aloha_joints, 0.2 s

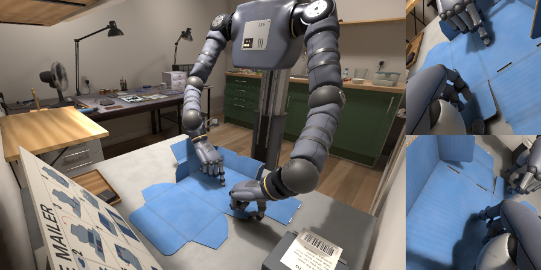R joints 35 3 -61 61 59 -50 -47, 470 101 12, 1 1 -100, 11 99 1, 74, tips 15 -15 122, 15 106 124, 6 43 75, -10 40 66, -22 39 60. L joints 33 24 -14 41 72 -80 -103, 533 288 12, 1 -10 -100, -11 99 -10, 18, tips 17 -22 109, 17 -67 108, 6 -43 74, -10 -40 66, -22 -39 59. Torso joints 843. Base. Camera 932 528 440, -64 -66 -39, -72 69 0
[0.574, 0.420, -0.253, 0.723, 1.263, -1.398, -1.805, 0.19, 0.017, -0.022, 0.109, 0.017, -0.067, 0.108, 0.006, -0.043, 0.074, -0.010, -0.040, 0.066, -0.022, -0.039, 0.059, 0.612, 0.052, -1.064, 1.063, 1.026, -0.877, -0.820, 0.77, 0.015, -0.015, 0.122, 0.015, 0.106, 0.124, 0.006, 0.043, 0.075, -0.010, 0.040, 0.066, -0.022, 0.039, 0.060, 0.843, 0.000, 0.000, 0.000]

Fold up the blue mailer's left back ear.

[0.571, 0.417, -0.256, 0.772, 1.264, -1.416, -1.755, 0.04, 0.018, -0.029, 0.105, 0.017, -0.067, 0.108, 0.006, -0.044, 0.074, -0.010, -0.040, 0.066, -0.021, -0.039, 0.058, 0.606, 0.032, -1.061, 0.983, 1.058, -0.852, -0.887, 0.61, 0.015, 0.012, 0.127, 0.016, 0.095, 0.127, 0.006, 0.044, 0.074, -0.010, 0.041, 0.066, -0.021, 0.039, 0.060, 0.842, 0.000, 0.000, 0.000]
